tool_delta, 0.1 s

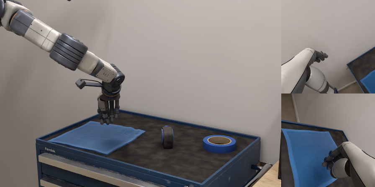R -132 521 1556, -2 100 5, -21 -6 98, 0, tips 13 54 118, 23 47 123, 2 52 126, -13 51 121, -27 52 109. L -229 107 1793, 0 100 0, -56 0 -83, 96, tips 15 12 123, 21 -106 124, 4 -106 125, -13 -107 122, -28 -104 102. Camera 611, 0 26 97, 100 1 0

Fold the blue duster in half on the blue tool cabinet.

R494496515500500495500t496490504i501504502m501498499l500500500 L500500500
